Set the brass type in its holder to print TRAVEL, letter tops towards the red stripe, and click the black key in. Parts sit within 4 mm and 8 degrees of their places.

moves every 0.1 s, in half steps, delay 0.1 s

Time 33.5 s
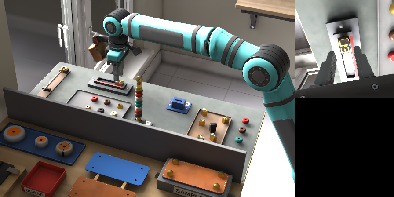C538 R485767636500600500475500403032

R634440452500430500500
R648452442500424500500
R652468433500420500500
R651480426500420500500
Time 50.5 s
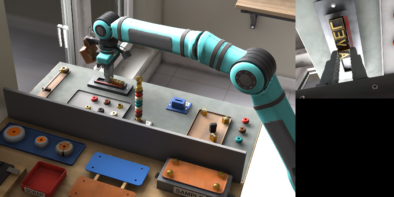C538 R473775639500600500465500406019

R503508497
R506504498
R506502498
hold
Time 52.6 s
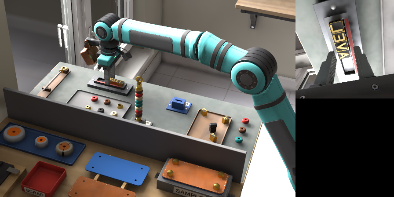C538 R474776639500600500465500406032

R514454491500506500500
R531440480500514500500
R562434461499528498500
R593436441499542498500
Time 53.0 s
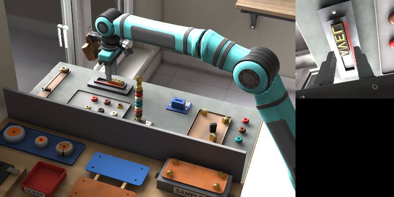C538 R477768637500600500459500409032

R618444425497552497500
R632452412496558497500
R636462405495560496500
R637472400496562495500
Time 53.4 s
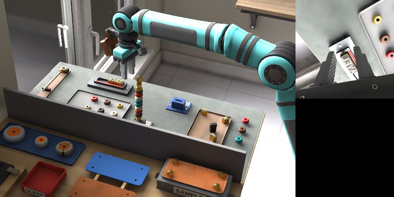C538 R497760624501600498434499425032

R636480395496562496500
R634486390496562496500
R630492384495562496500
R625496379495562497500
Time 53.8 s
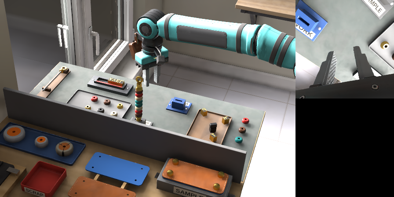C538 R518758607502600495412499452032

R620498374495562497500
R615500371494562498500
R608504365496562499500
R603510362496562499500
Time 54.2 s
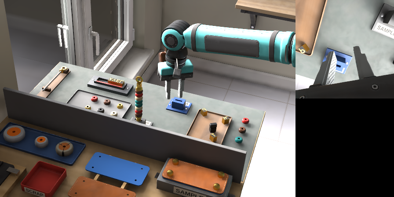C538 R537758586501600492401500486032

R597518359494562499500
R594528359494562500500
R586538363494560500500
R579546370494558501500
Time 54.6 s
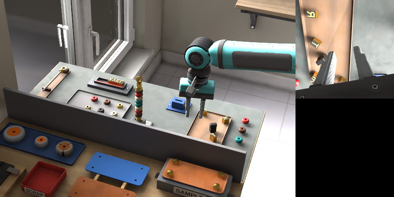C538 R552763564498599490402500520032

R564548393496548501500
R546546422496536501500
R526534454
R512522477498510501500
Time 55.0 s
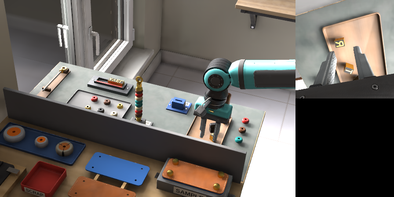C538 R560770550495599489409500542032

hold
hold
R502500499
hold
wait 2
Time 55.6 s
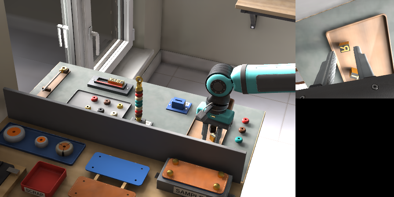C538 R561772549494599489410500543032

hold
R503498501
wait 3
R503514501
R503532501
R503540501
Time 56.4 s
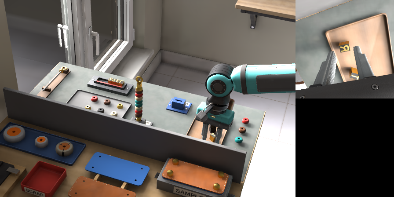C538 R561774549494599489410500543032

R500536500
R502522499
hold
R502502499500500500500
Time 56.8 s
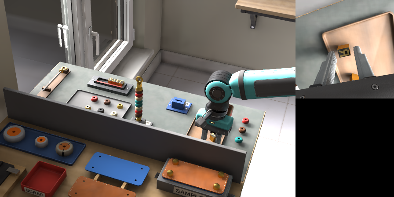C538 R561779549494599489410500543032

hold
hold
R502498499500500500480
hold
hold
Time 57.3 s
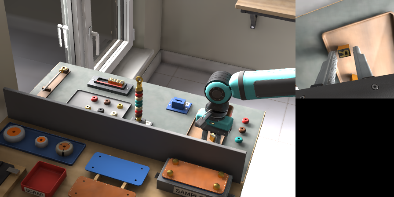C538 R561779549495599489410500543019

hold
R500484500
R500462500500500500492
R497436508500496500500
R490418520500490500500
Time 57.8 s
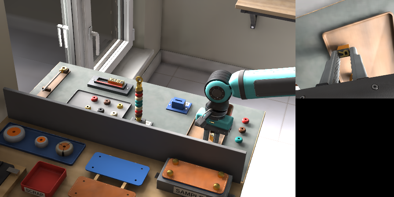C538 R561776549495599489410500543019

R472414549500478500500
R451422580500464500500
R431436609500452500500
R419448629500444500500
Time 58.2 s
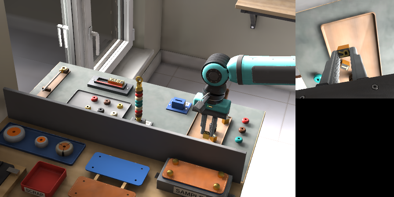C538 R556763557496599488405500531019

R410460638500440500500
R404468642500438500500
R399478642502438500500
R393486639502438500500
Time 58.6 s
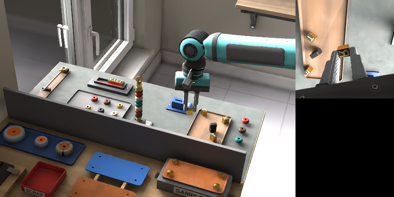C538 R541757579500599487400500498019

R389492635502438502500
R383496630500438502500
R377498625500438502500
R373502622502438501500
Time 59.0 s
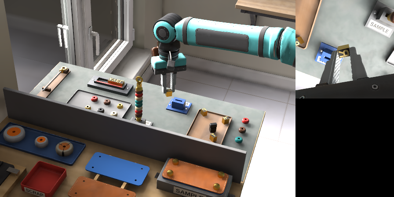C538 R523755601504599488407500464019

R369506615502438501500
R365510611502438501500
R362516603500438500500
R359524600500438500500
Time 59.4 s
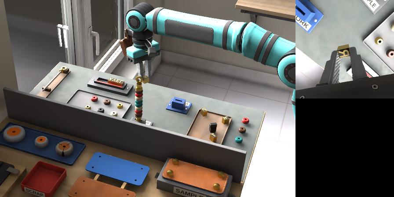C538 R501756620508599491425500434019

R359534593500438500500
R363542586501440501500
R382546572501448502500
R410540556501460502500
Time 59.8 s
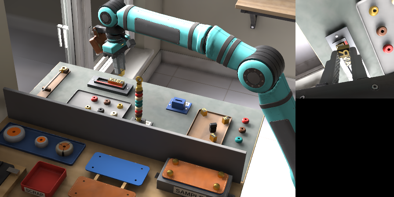C538 R479762635511599494451500413019

R443536534501474502500
R472532517501486502500
R490530506
R498526501500498500500
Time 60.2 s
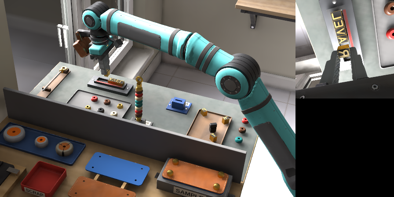C538 R469768641511599496465500407019

R500520500
hold
R501502497
hold
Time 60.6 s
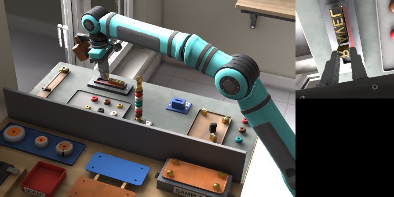C538 R469772641511599496465500406019

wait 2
R502498499
R502502499
R504506499
R503510497
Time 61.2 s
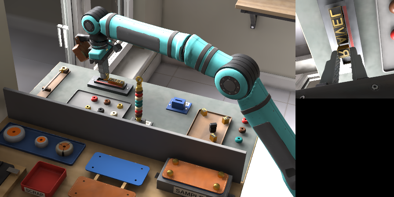C538 R469772641511599496465500406019

R503512497
R503512497
R504512499
R504510499
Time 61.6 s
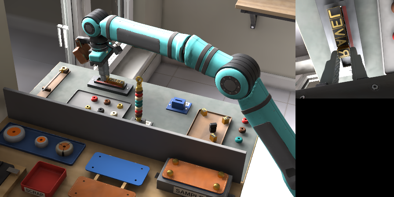C538 R469775641511599496465500406019

R504508499
R504506499
R506502498
hold
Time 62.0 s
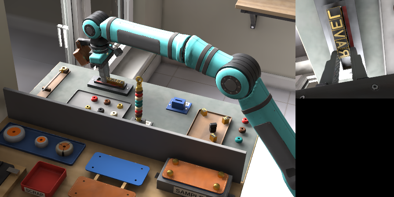C538 R470776641511599496465500406019

hold
hold
R502500499500500500513
hold
hold
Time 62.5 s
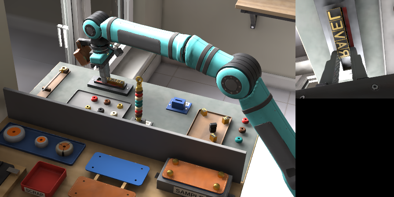C538 R470777641511599495465500406032

R501496497
R501494497
R501482497
R505466496500502500500
R516450492500508500500
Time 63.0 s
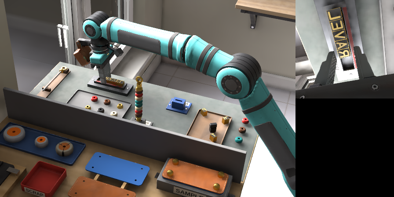C538 R470776641511599495465500406032

R535438485501520502500
R568434470501538502500
R600436454502556504500
R626444439504570503500
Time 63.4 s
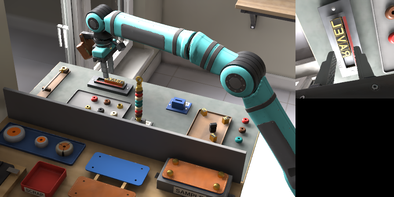C538 R476767638510599494453500412032

R640452430504578502500
R645464424504582502500
R645474421503584503500
R644482416503584503500
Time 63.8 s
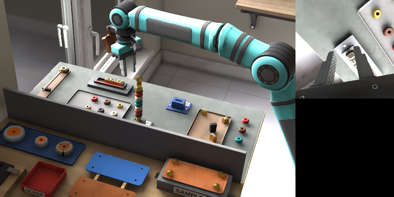C538 R498760627506600493421500439032

R643488410503582502500
R640492403504582500500
R637494398504582500500
R632498393504582499500
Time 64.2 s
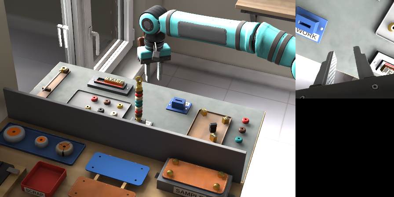C538 R520758613501600493402500481032

R627500390504582499500
R624506384504584498500
R621512381504584498500
R616520376503584497500
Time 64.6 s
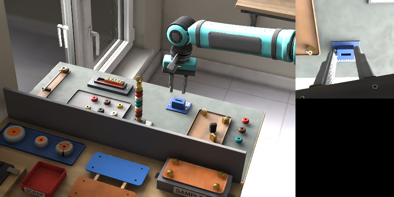C538 R541759595499600496404500527032

R611528374503582497500
R603538379503580496500
R595546385503576498500
R575550408503562497500
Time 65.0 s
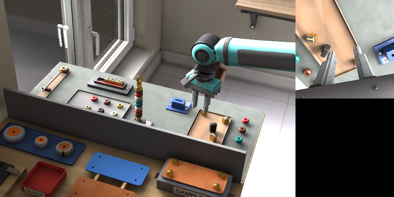C538 R558764575499600499426500567032

R555546433501546499500
R531534463500526497500
R516522482
R504510493498504499500
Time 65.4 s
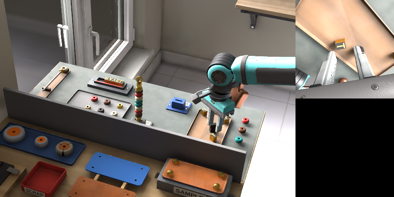C538 R567771565500600500445500583032

hold
hold
R503498499
hold
hold
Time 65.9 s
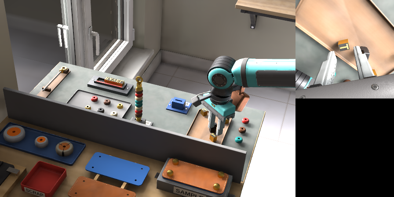C538 R567772565500600500446500584032

R501516498
R501532498
R501540498
R503534499
R503520499
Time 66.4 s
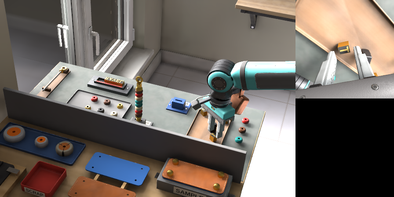C538 R567777565500600500446500584032

R503510499
hold
hold
hold
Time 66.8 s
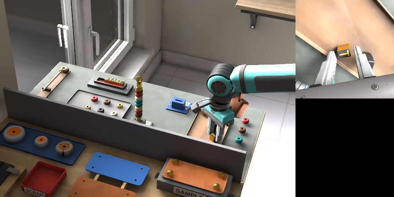C538 R567779565500600500446500584032

R501498498500500500480
hold
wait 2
R502494501
R502474501500500500492
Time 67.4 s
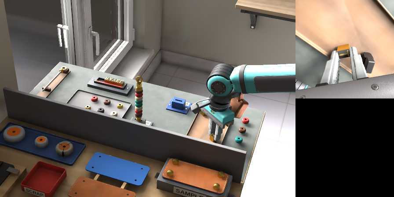C538 R567779564500600500446500584019

R501450503500498500500
R492426512500492500500
R477414528502480501500
R452416557500462500500
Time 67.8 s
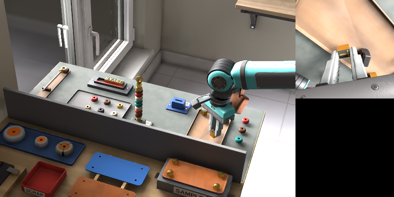C538 R566771565500600500444500583019

R430428585500444500500
R410442607500430500500
R398454621501422501500
R390464626501418502500
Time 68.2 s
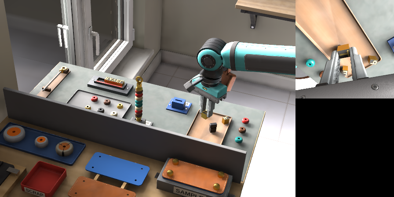C538 R555760579500600499421501562019

R386474626501418502500
R380482623501418502500
R376490620501416502500
R372494615501416502500
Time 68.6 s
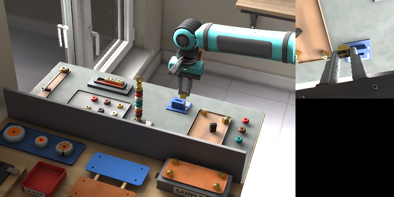C538 R536756599500600499402500520019

R367498611500416502500
R361500602502418502500
R357502598502418500500
R355506590502418500500
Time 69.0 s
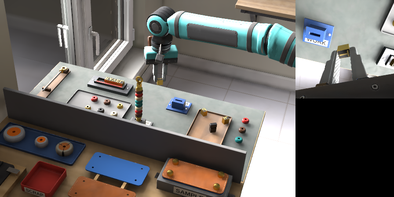C538 R515756617500600499403500474019

R352512586500416500500
R350522581499416502500
R348530576501416503500
R353540570500420503500
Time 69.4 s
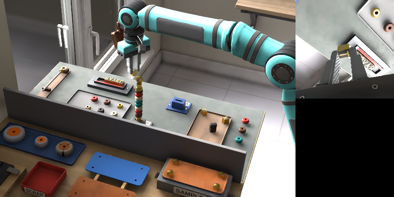C538 R491758631501600500425500433019

R361544562501424501500
R389544547500438500500
R421538532500454500500
R457532517501474502500
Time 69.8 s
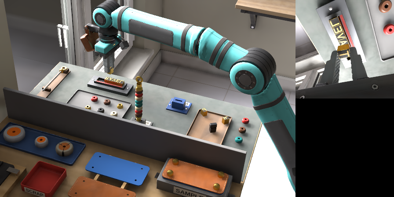C538 R469765641501600500457500410019

R481530506
R494526502501496502500
R499524498
hold
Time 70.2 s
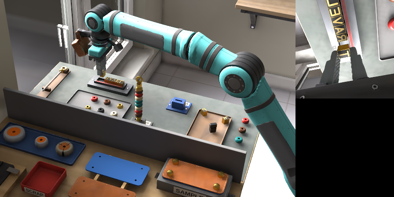C538 R465770642500600500465500406019

R502506499
R502500499
hold
hold
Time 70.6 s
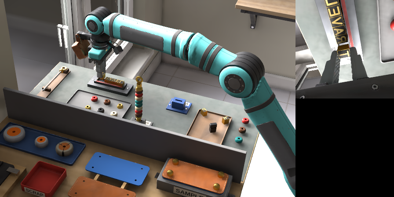C538 R465772643500600500465500406019

hold
R503500497
R503504497
R504508499
R504510499
R504512499
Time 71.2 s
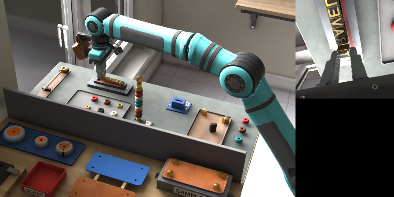C538 R465773642500600500465500406019

R503512497
R503512497
R504512499
R504508499
